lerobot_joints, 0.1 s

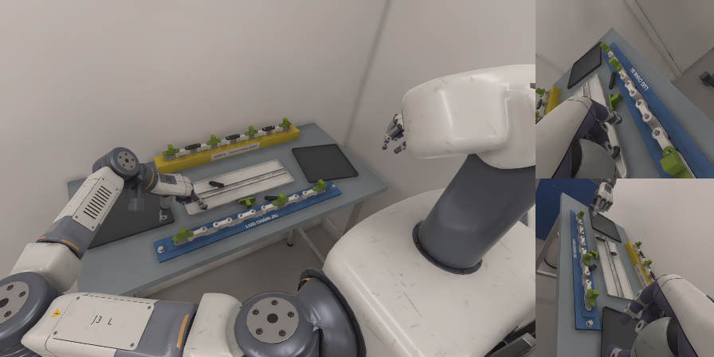R joints 57 101 -57 105 142 -62 -67, 418 -410 201, 13 22 -97, 48 84 26, 15, tips 15 26 124, 15 67 125, 6 44 74, -10 40 66, -21 39 59. L joints 73 55 -76 89 119 -70 -68, 533 211 92, 2 -10 -99, 7 99 -10, 70, tips 15 12 123, 15 -103 124, 6 -44 74, -10 -40 66, -22 -39 59. Torso joints 682. Base. Camera -21 321 712, 62 -41 -67, -49 -87 8
{"right_j1.pos": 56.9, "right_j2.pos": 100.9, "right_j3.pos": -57.1, "right_j4.pos": 105.1, "right_j5.pos": 142.3, "right_j6.pos": -61.7, "right_j7.pos": -66.8, "right_grip.pos": 15, "right_thumb_x.pos": 15.2, "right_thumb_y.pos": 25.9, "right_thumb_z.pos": 124.1, "right_index_x.pos": 15.3, "right_index_y.pos": 67.4, "right_index_z.pos": 125.4, "right_middle_x.pos": 6.5, "right_middle_y.pos": 43.7, "right_middle_z.pos": 74.4, "right_ring_x.pos": -9.8, "right_ring_y.pos": 40.4, "right_ring_z.pos": 66.2, "right_little_x.pos": -21.5, "right_little_y.pos": 39.4, "right_little_z.pos": 59.2, "left_j1.pos": 73.2, "left_j2.pos": 54.9, "left_j3.pos": -75.6, "left_j4.pos": 89.4, "left_j5.pos": 118.9, "left_j6.pos": -70.0, "left_j7.pos": -68.3, "left_grip.pos": 73, "left_thumb_x.pos": 14.9, "left_thumb_y.pos": 11.8, "left_thumb_z.pos": 123.1, "left_index_x.pos": 15.3, "left_index_y.pos": -103.3, "left_index_z.pos": 124.5, "left_middle_x.pos": 6.1, "left_middle_y.pos": -43.7, "left_middle_z.pos": 74.3, "left_ring_x.pos": -10.1, "left_ring_y.pos": -40.1, "left_ring_z.pos": 66.2, "left_little_x.pos": -21.6, "left_little_y.pos": -39.3, "left_little_z.pos": 59.3, "t1.pos": 681.9, "forward.pos": 0.0, "left.pos": 0.0, "turn_left.pos": 0.0}

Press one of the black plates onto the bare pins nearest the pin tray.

{"right_j1.pos": 56.9, "right_j2.pos": 100.8, "right_j3.pos": -57.1, "right_j4.pos": 105.0, "right_j5.pos": 142.3, "right_j6.pos": -61.7, "right_j7.pos": -66.9, "right_grip.pos": 15, "right_thumb_x.pos": 15.1, "right_thumb_y.pos": 25.4, "right_thumb_z.pos": 124.1, "right_index_x.pos": 15.2, "right_index_y.pos": 67.0, "right_index_z.pos": 125.4, "right_middle_x.pos": 6.4, "right_middle_y.pos": 43.8, "right_middle_z.pos": 74.5, "right_ring_x.pos": -9.9, "right_ring_y.pos": 40.5, "right_ring_z.pos": 65.8, "right_little_x.pos": -21.3, "right_little_y.pos": 39.4, "right_little_z.pos": 58.9, "left_j1.pos": 73.4, "left_j2.pos": 51.9, "left_j3.pos": -76.0, "left_j4.pos": 86.5, "left_j5.pos": 117.5, "left_j6.pos": -69.1, "left_j7.pos": -66.9, "left_grip.pos": 56, "left_thumb_x.pos": 14.9, "left_thumb_y.pos": 0.6, "left_thumb_z.pos": 124.2, "left_index_x.pos": 15.3, "left_index_y.pos": -91.2, "left_index_z.pos": 125.6, "left_middle_x.pos": 6.6, "left_middle_y.pos": -43.4, "left_middle_z.pos": 74.3, "left_ring_x.pos": -10.0, "left_ring_y.pos": -39.8, "left_ring_z.pos": 65.4, "left_little_x.pos": -20.8, "left_little_y.pos": -39.5, "left_little_z.pos": 58.9, "t1.pos": 681.9, "forward.pos": 0.0, "left.pos": 0.1, "turn_left.pos": 0.0}
